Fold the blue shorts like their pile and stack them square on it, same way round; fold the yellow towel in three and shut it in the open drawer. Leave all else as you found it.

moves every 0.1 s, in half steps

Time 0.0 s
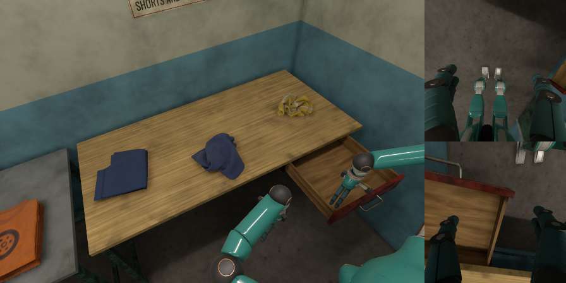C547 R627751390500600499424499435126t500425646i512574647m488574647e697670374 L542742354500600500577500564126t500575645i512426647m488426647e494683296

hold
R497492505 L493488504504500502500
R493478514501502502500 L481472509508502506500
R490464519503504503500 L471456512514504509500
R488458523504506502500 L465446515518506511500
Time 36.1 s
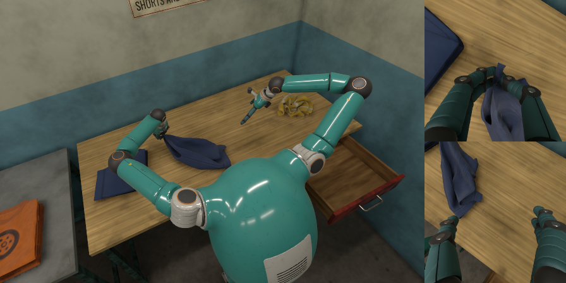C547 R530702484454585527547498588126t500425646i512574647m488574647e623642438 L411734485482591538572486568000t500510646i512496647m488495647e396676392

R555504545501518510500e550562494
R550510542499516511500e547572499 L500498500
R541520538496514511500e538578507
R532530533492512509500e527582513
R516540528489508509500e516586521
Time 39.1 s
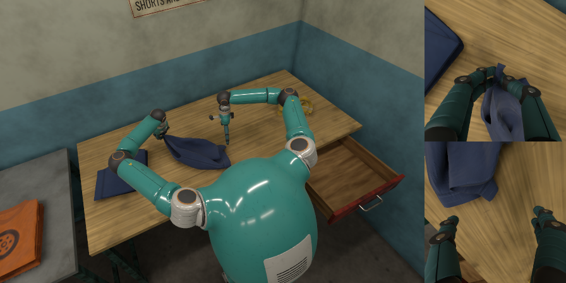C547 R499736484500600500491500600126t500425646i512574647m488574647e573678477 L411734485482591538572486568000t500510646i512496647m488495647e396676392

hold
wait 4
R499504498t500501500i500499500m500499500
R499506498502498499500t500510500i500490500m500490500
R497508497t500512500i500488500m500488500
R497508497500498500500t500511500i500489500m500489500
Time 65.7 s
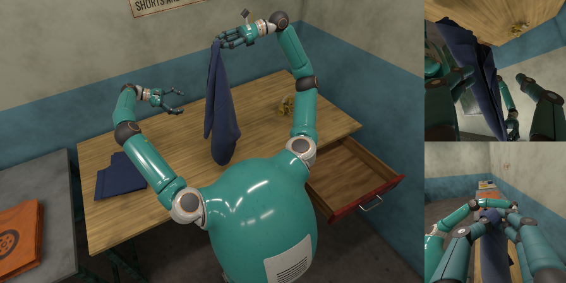C547 R497602463405518474473500596000t500497643i512507647m488502646e588657471 L449674477592539508507465593073t500546646i512456646m488456647e412646400

L523492499474496491500
L521490500474496491500e502512506
L521492500475496493500
L518492500478496493500
L518494500479496494500
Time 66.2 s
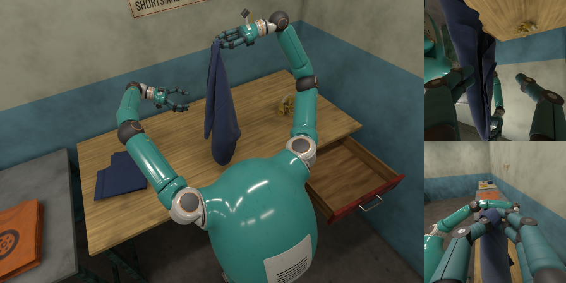C547 R497602463405518474473500596000t500497643i512507647m488502646e589657471 L455672477594534502502488599073t500546646i512456646m488456647e414648402

L516492500481496493500
L514492498483498493500
hold
L503498500497500500500
hold
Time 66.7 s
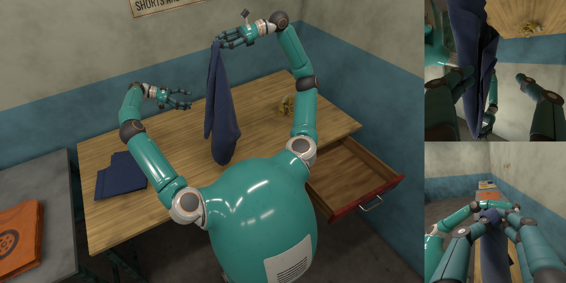C547 R497602463405518474473500596000t500497643i512507647m488502646e589657471 L458670477595531500500500600073t500546646i512456646m488456647e415648403

hold
hold
R500500497500496500500 L499502496502502499500t500499500i500502500m500501500
R499500493500490500500 L499504490500504497500t500495500i500505500m500505500
R498502491500488500500 L498506489499506498500
R498502491500488500500 L497504487499506498500t500495500i500505500m500505500
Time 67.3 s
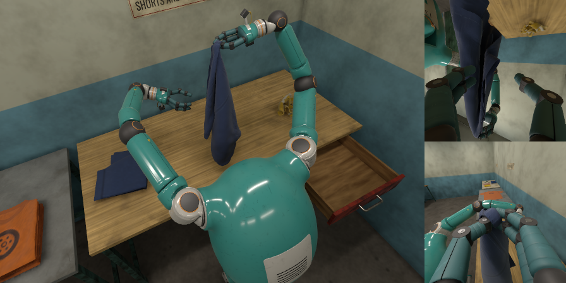C547 R497602462406518470469500595000t500497643i512507647m488502646e587657471 L458671475595530498502500600068t500543646i512458646m488458647e414649403

R498502491500486500500 L498506486500506500500t500495500i500505500m500505500
R499502490500486500500 L500506484502508499500t500498499i500502500m500502499
R498502489500484500500 L498506483500508497500t500490498i500508499m500508499
R498502489498484501500 L497508484499508498500t500497500i500502500m500503500
R497502487498482501500 L497508484499508498500t500490499i500508499m500508499
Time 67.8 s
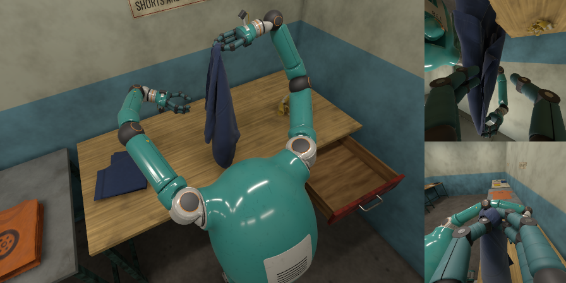C547 R497603458412517456455500589000t500497643i512507647m488502646e581659473 L457672471595529491509500600051t500534645i512466646m488466646e413650402

R498502489500482500500 L500508482499510498500t500503501i500498501m500498501
R497504487499482498500 L499506480500510497500m500498500
R497504487499482498500 L499506480500510497500
R495504486500482500500 L497508481499510498500m500498500
R497502484500480500500 L497508481499510498500
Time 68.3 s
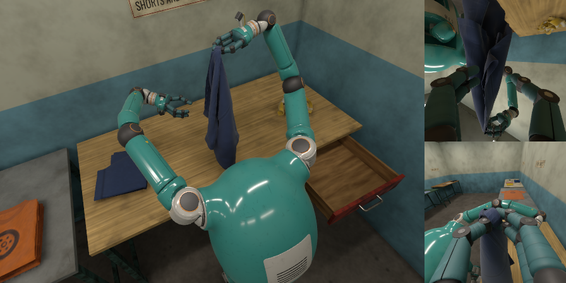C547 R496604455420518443442500582000t500497643i512507647m488502646e575660474 L457674466595527483517500598054t500536646i512465647m488465646e412651402

R498502486500480500500 L499508480500510497500
R498502486500480500500 L497508479500510497500
R497502484500480500500 L497508479499510498500e501498502
R495502486500480500500 L499508480499510498500
R497504487500482500500 L499508480500510497500
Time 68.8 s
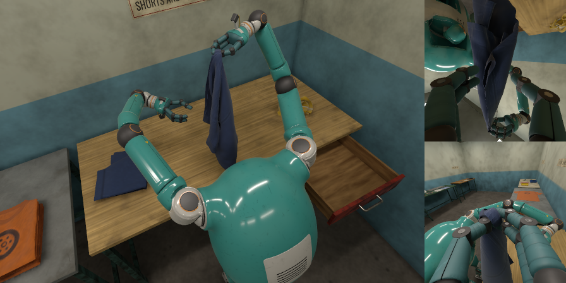C547 R496604451433518428427500568000t500498643i512507647m488502646e566660474 L456676460593525473527501596055t500537646i512464647m488465647e412652402

R498504486500482500500 L497510481500510497500
R498502486500482500500 L497508481499510498500
R497502487500482500500 L499506480499510498500
R497504487499482498500 L500506482502508499500
R497502487499482498500 L498506483502508499500
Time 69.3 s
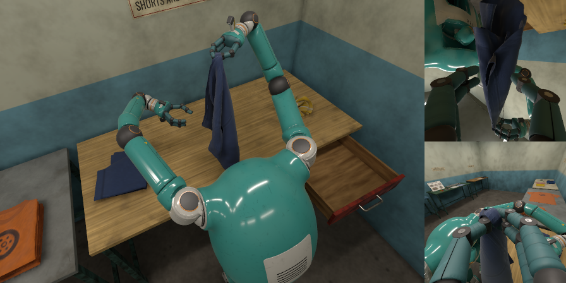C547 R496605447445518419417500556000t500498643i512507647m488502646e559659474 L455678455591523466535500594055t500537646i512464647m488465647e411653401

R497502487500484500500 L497506484499508498500
R498502489500486500500 L498508486499508498500
R499502490500488500500 L498506486499508498500
R498502489500488500500 L499504487500506497500
R496500490500488500500 L499504487502506499500
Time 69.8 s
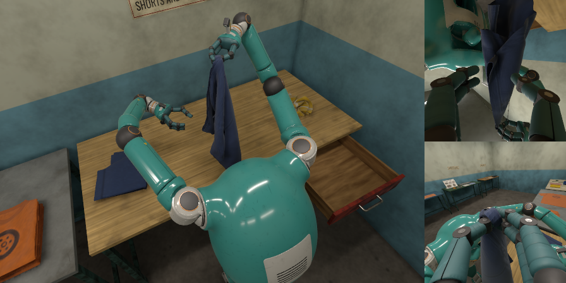C547 R495606444458518411410500543000t500498643i512507648m488501646e553659473 L455680450589521459542500591055t500537646i512464647m488465647e410654401

R498500491500488500500 L498504489500506500500
L499502493
hold
hold
hold
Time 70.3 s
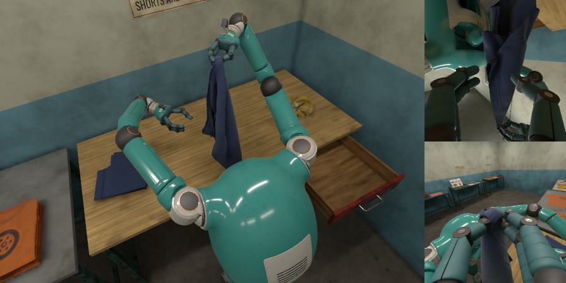C547 R495606443462518409408500538000t500498643i512507648m488501646e551659472 L455681449588521457544500590055t500537646i512464647m488465647e410654401

hold
hold
hold
R500500500
hold
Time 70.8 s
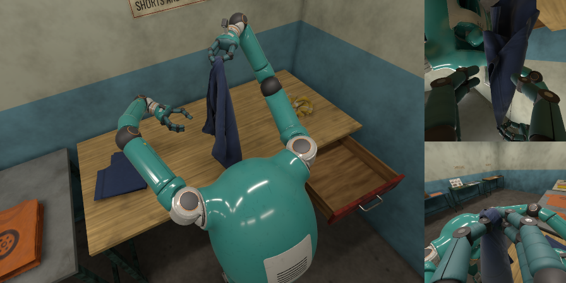C547 R495606443462518409408500538000t500498643i512507648m488501646e551659472 L455681449588521457544500590055t500537646i512464647m488465647e410654401

hold
hold
hold
hold
hold
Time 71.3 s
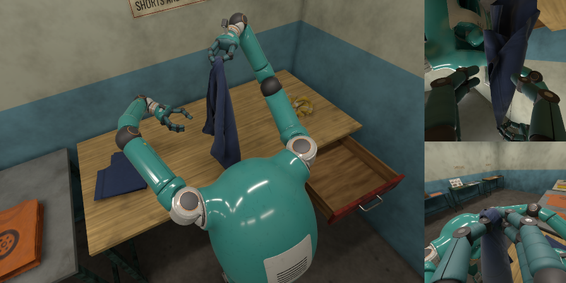C547 R495607443462518409408500538000t500498643i512507648m488501646e551659472 L455681449588521457544500590055t500537646i512464647m488465647e410654401

hold
hold
hold
hold
hold
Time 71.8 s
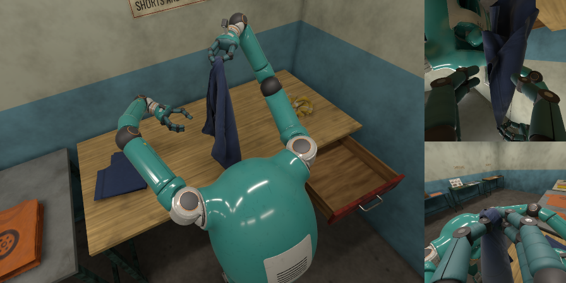C547 R495607443462518409408500538000t500498643i512507648m488501646e551659472 L455681449588521457544500590055t500537646i512464647m488465647e410654401

hold
hold
hold
hold
hold
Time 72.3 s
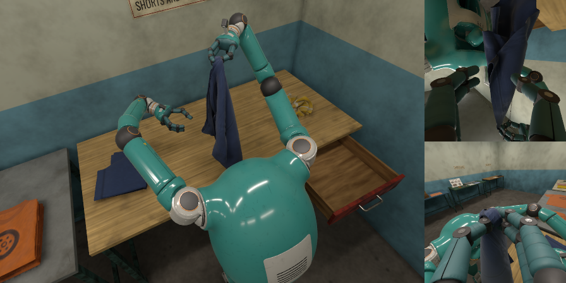C547 R495607443462518409408500538000t500498643i512507648m488501646e551659472 L455681449588521457544500590055t500537646i512464647m488465647e410654401

hold
hold
hold
hold
hold
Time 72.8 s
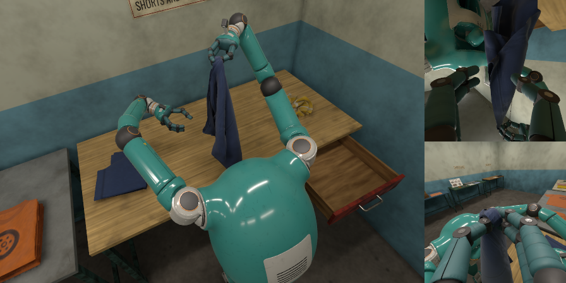C547 R495607443462518409408500538000t500498643i512507648m488501646e551659472 L455681449588521457544500590055t500537646i512464647m488465647e410654401

hold
hold
hold
hold
hold
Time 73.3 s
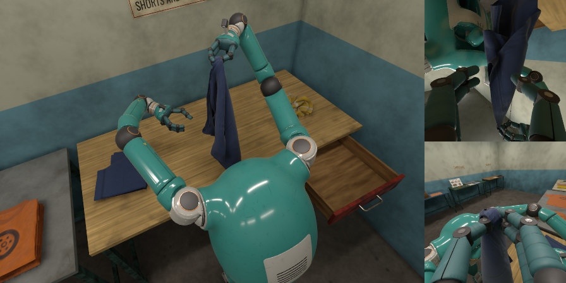C547 R495607443462518409408500538000t500498643i512507648m488501646e551659472 L455681449588521457544500590055t500537646i512464647m488465647e410654401

hold
hold
hold
hold
hold
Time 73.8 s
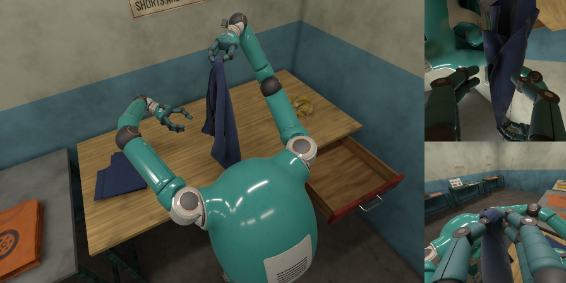C547 R495607443462518409408500538000t500498643i512507648m488501646e551659472 L455681449588521457544500590055t500537646i512464647m488465647e410654401

hold
hold
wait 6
L512502492t500495500i500505500m500505500
L522504483
L528502478t500495500i500505500m500505500
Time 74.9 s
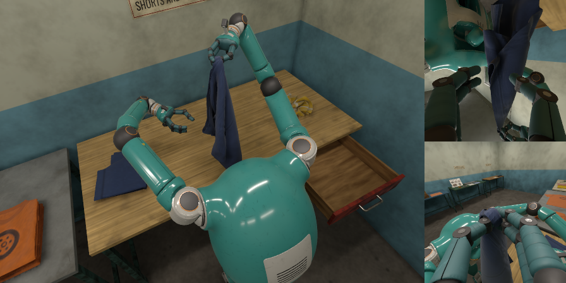C547 R495607443462518409408500538000t500498643i512507648m488501646e551659472 L458681446588521456545500590048t500533646i512468647m488468647e409652399

L530502477t500494499i500505499m500504499e493478480
L536504474t500499500i500501500m500501500e497476484
L537504473i500501500m500501500
L539506474t500501500
L539508474
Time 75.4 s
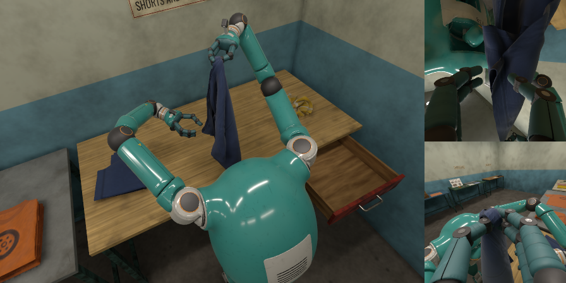C547 R495607443462518409408500538000t500498643i512507648m488501646e551659472 L468683439588521456545500590043t500531645i512470647m488470646e407647395

L538506477
L537506481
L532506485
L526506488
L515504493
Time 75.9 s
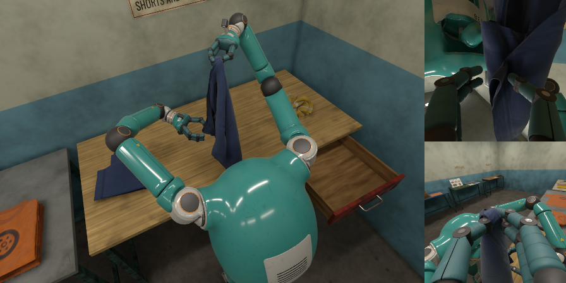C547 R495607443462518409408500538000t500498643i512507648m488501646e551659472 L476684435588521456545500590043t500531645i512470647m488470646e406645393

hold
hold
Lt500496500i500505500m500504500
Lt500495500m500505500
Li500505500
Lt500495500i500505500m500505500
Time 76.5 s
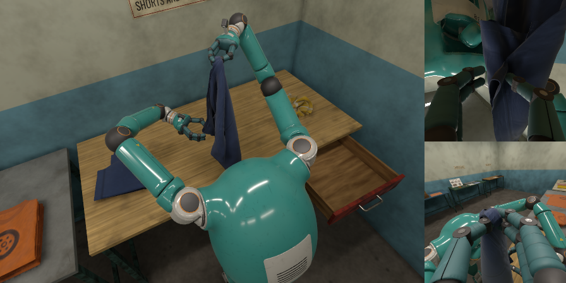C547 R495607443462518409408500538000t500498643i512507648m488501646e551659472 L476684435588521457544500590034t500526645i512475647m488475646e406645393

Lt500495500i500505500m500505500
Li500505500
Lt500495500i500505500m500505500
Lt500496500i500505500m500505500
Lt500496500i500505500
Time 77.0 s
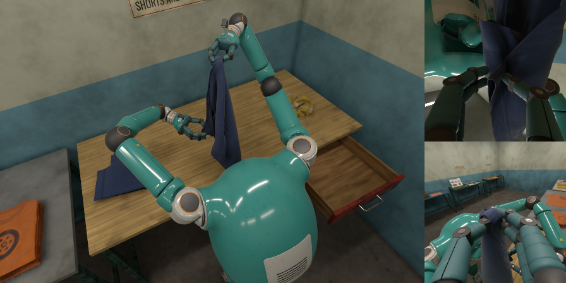C547 R495607443462518409408500538000t500498643i512507648m488501646e551659472 L476684435588521457544500590020t500519645i512482647m488482646e406645393

Lt500496500i500505500m500505500
Lt500496500i500505500m500505500
Lt500496500i500506500
Lt500495500i500506500m500505500
Lt500495500i500506500m500505500
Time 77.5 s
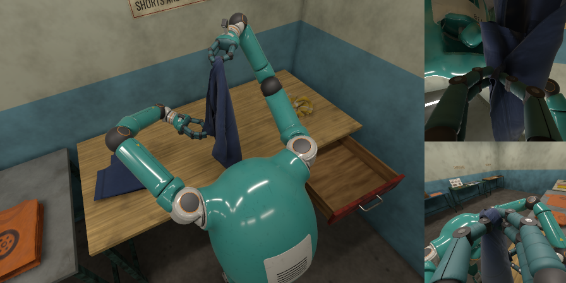C547 R495607443462518409408500538000t500498643i512507648m488501646e551659472 L476684435588521457544500590007t500513645i512490647m488488647e406645393

Lt500495500i500506500m500505500
Lt500495500i500506500m500505500
Lt500495500i500506499m500505500
Lt500495500i500507499m500505500
Lt500494500m500506500
Lt500498499m500507499
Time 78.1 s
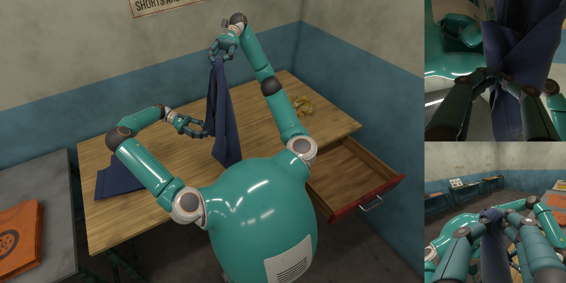C547 R495607443462518409408500538000t500498643i512507648m488501646e551659472 L476684435588521457544500590000t500510647i512494648m488493648e406645393

Lt500493497i500507497m500506498
Lt500483492i500515493m500512494
Lt500474486i500521489m500518490
Lt500472484i500523488m500520489
Lm500519490
Lt500474485
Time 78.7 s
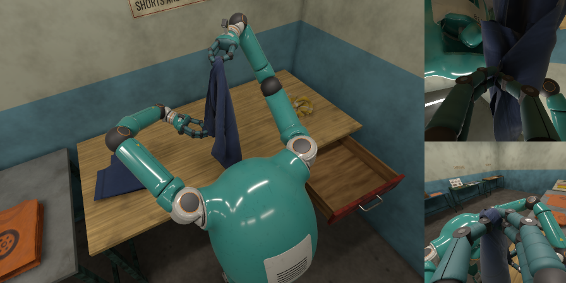C547 R495607443462518409408500538000t500498643i512507648m488501646e551659472 L476684435588521457544500590000t500508646i512495648m488496647e406645393

Li500522488
hold
hold
R503502503500504500500 L494494511506496498500e500492497
R504504505500506500500 L486486520511492498500
R507504505502508499500 L483482526516490500500
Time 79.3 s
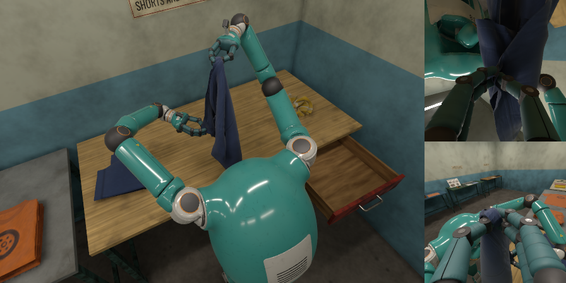C547 R496607443459518410409500541000t500498643i512507648m488501646e552660473 L474683438589522461541494591000t500508646i512495648m488496647e406644392

R507502505502510499500 L481480527517488498500
R507506505502510499500 L480482528516488497500
R508508506502510499500 L478480530519486497500
R508506509502510499500 L478478532519486497500
R509506508502510499500 L476478534521486497500
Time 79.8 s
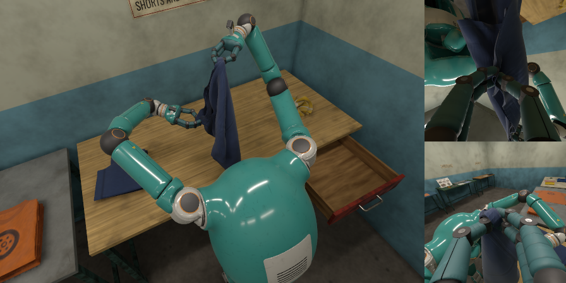C547 R497609445452520415413500549000t500498643i512507648m488501646e558661474 L470678445593525475531480593000t500508646i512495648m488496647e404644388

R508508506502512499500e531502505 L475478535521486497500e498496489
R507508508502512499500 L476476537521484497500
R509506508503512497500 L478474538521484497500
R509506508503514497500 L473474539523484496500
R509508508502514499500 L472474541523482496500
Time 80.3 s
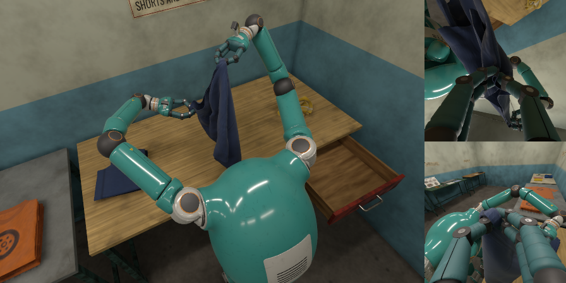C547 R499611447443523421419500559000t500498643i512507648m488501646e566662475 L463671456596526494517459590000t500508646i512495648m488496647e402644386

R511510509502514499500 L472476541524482497500
R511508509502514499500 L471474543526482496500
R511508509503514497500 L471472543526482496500e496502495
R511512509503514497500 L470472542526482496500e497500497
R514514507503514497500 L471472543527480498500
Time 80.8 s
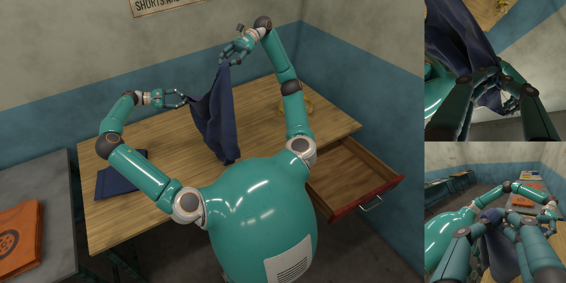C547 R502614450432526431429500570000t500498643i512507648m488499645e574664475 L454663470596521518499437578000t500508646i512496648m488496647e401645384

R518518508502516496500 L481474548526480499500
R518518508502516496500 L492470549525482505500
R518520508505514496500 L509468550525482510500
R519520507505514496500 L519466552525480513500
R519520507502514496500 L522466553525482513500
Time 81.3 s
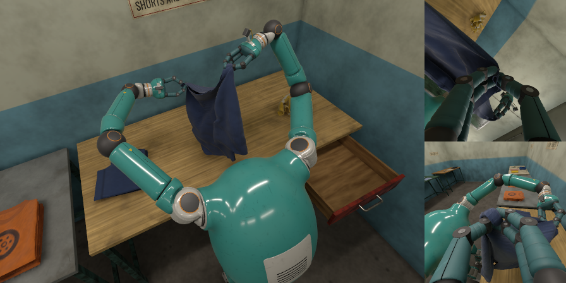C547 R506620452425530441439500579000t500498643i512507648m488499645e585667474 L454656483591520537492422562000t500508646i512496648m488496647e402643386

R518520508502514496500 L523468551522482513500
R516520510503514495500 L522470553522482513500e523478509
R517520507503514495500 L522470553523482514500
R518520506502514496500 L521470551523482514500
R517518507503514497500 L521468548523482512500
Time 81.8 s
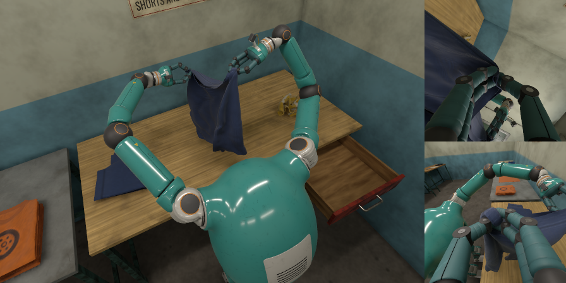C547 R510625454419535453450501587000t500498643i512507648m488499645e595669472 L460647497581521555495409542000t500508646i512496648m488496647e409638390

R517518507505512496500 L519470547522482510500
R515520505503512495500 L519472547520482511500
R517520507500512494500 L524476548519484513500
R518520508500512494500 L531480547516486512500
R518518508503510495500 L538488549513486512500
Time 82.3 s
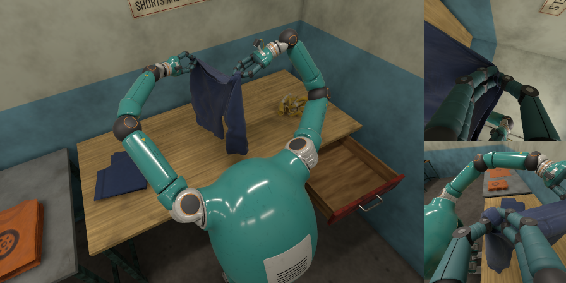C547 R515632457415540464461500592000t500498643i512507648m488499645e604671468 L468640512568518571501403523000t500508646i512496648m488496647e416636396

R517518507503510495500 L545494551512486511500
R517518507502510493500 L546496550509488511500
R515516505500510494500 L546496547509488511500
R515516505502508496500 L544496544508488509500
R512516505502508496500 L540498542508488509500
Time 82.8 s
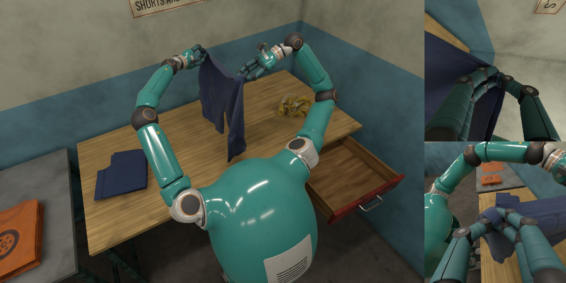C547 R519637459415544473470500595000t500498643i512507648m488499645e611671464 L480640525558518579509402516000t500508646i512496648m488496647e429635405

R512514505502508496500e525496483 L535496541508490509500
R511512504502506496500 L532496536507492508500
R507508502 L520498523504494505500
hold
L496500501
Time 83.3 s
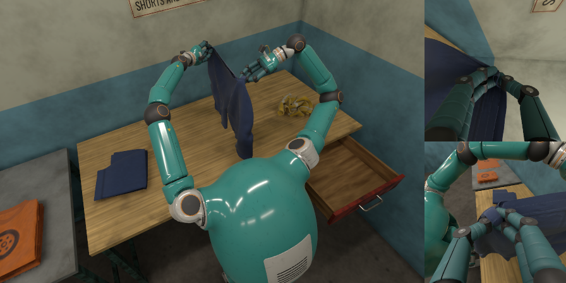C547 R520639460415547477473500596000t500498643i512507648m488499645e615671462 L486639531553518583513402513000t500508646i512496648m488496647e439636410

hold
hold
hold
hold
hold
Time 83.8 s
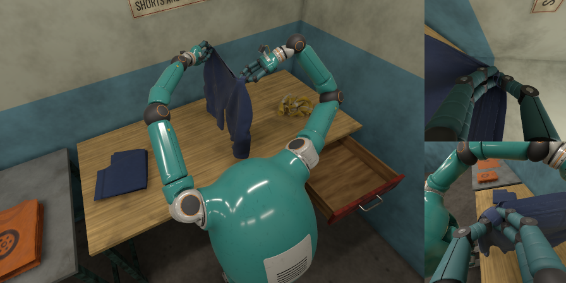C547 R520639460415547477473500596000t500498643i512507648m488499645e615671462 L486639531553518583513402513000t500508646i512496648m488496647e439636410

hold
hold
hold
hold
hold
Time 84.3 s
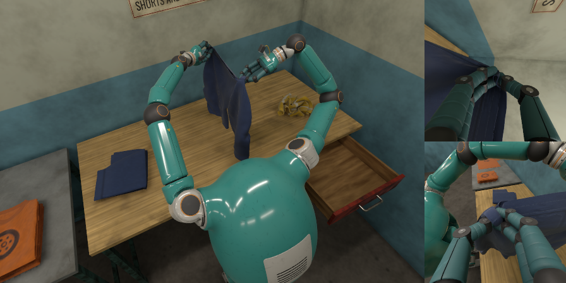C547 R520639460415547477473500596000t500498643i512507648m488499645e615671462 L486639531553518583513402513000t500508646i512496648m488496647e439636410

hold
hold
hold
hold
hold
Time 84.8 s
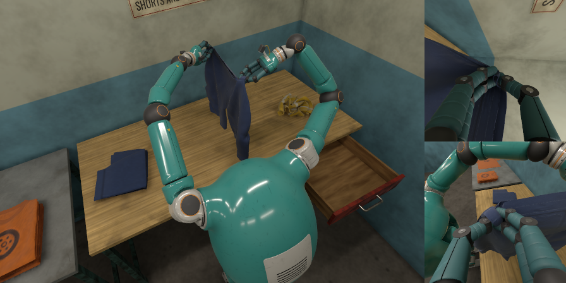C547 R520639460415547477473500596000t500498643i512507648m488499645e615671462 L486639531553518583513402513000t500508646i512496648m488496647e439636410

hold
hold
hold
hold
hold
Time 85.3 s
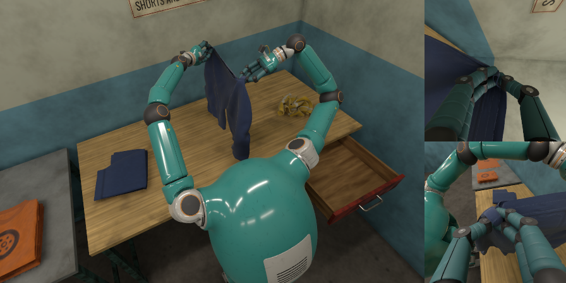C547 R520639460415547477474500596000t500498643i512507648m488499645e615671462 L486639531553518583513402513000t500508646i512496648m488496647e439636410

hold
hold
hold
hold
hold
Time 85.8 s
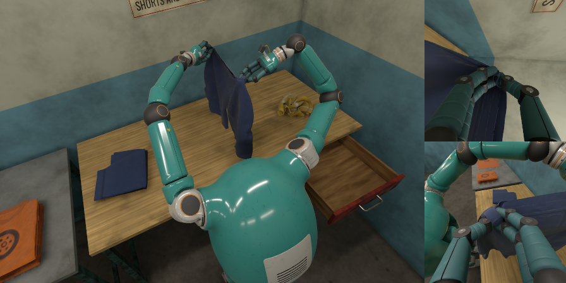C547 R520639460415547477474500596000t500498643i512507648m488499645e615671462 L486639531553518583513402513000t500508646i512496648m488496647e439636410

hold
hold
hold
hold
hold
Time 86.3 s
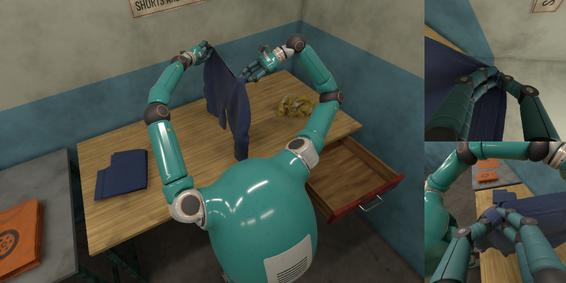C547 R520639460415547477474500596000t500498643i512507648m488499645e615671462 L486639531553518583513402513000t500508646i512496648m488496647e439636410

hold
hold
hold
hold
hold
